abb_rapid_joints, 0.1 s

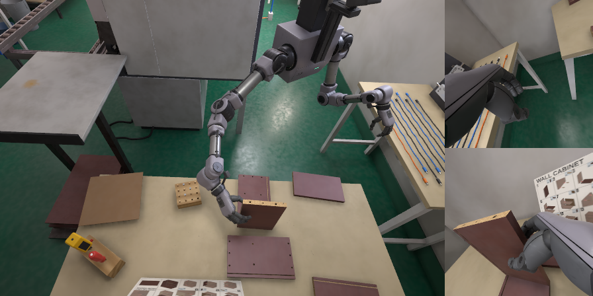R joints 12 65 56 125 -50 -3, 516 -643 956, 47 73 -50, 84 -54 0, 42, tips 14 18 125, 23 75 125, 5 75 125, -13 76 122, -34 76 109. L joints 7 3 126 3 -96 2, 463 279 923, -1 -1 -100, -100 -1 1, 36, tips 15 -21 125, 23 -72 125, 5 -72 125, -13 -73 121, -34 -73 109. Torso joints 445. Base. Camera 766 -936 1855, -52 32 -79, 49 87 3
T_ROB_R: MoveAbsJ [11.8,64.8,56.0,124.8,-49.6,-3.0], vmax, fine, tool0;
T_ROB_R: g_MoveTo 42.2;
T_ROB_R: Set_thumb [14.5,17.9,124.5];
T_ROB_R: Set_index [23.0,75.0,125.3];
T_ROB_R: Set_middle [5.0,75.1,125.5];
T_ROB_R: Set_ring [-13.3,75.5,121.5];
T_ROB_R: Set_little [-34.1,76.0,109.5];
T_ROB_L: MoveAbsJ [6.9,2.7,126.1,2.6,-96.3,2.3], vmax, fine, tool0;
T_ROB_L: g_MoveTo 36.4;
T_ROB_L: Set_thumb [15.2,-20.9,124.5];
T_ROB_L: Set_index [22.8,-72.4,125.5];
T_ROB_L: Set_middle [5.0,-72.3,125.1];
T_ROB_L: Set_ring [-13.1,-72.6,121.5];
T_ROB_L: Set_little [-33.5,-73.0,109.2];
Set_torso [444.7];
Set_base [0.0,0.0,0.0];

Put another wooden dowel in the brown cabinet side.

T_ROB_R: MoveAbsJ [13.6,66.5,51.8,126.4,-53.5,-4.9], vmax, fine, tool0;
T_ROB_R: g_MoveTo 42.3;
T_ROB_R: Set_thumb [14.6,17.7,124.5];
T_ROB_R: Set_index [23.0,74.2,125.3];
T_ROB_R: Set_middle [5.0,75.5,125.4];
T_ROB_R: Set_ring [-13.4,75.6,121.5];
T_ROB_R: Set_little [-34.1,76.2,109.4];
T_ROB_L: MoveAbsJ [6.9,2.8,126.1,2.7,-96.3,2.3], vmax, fine, tool0;
T_ROB_L: g_MoveTo 36.3;
T_ROB_L: Set_thumb [14.4,-21.1,124.5];
T_ROB_L: Set_index [22.8,-72.3,125.5];
T_ROB_L: Set_middle [5.0,-72.2,125.1];
T_ROB_L: Set_ring [-13.2,-72.5,121.5];
T_ROB_L: Set_little [-33.9,-72.8,109.2];
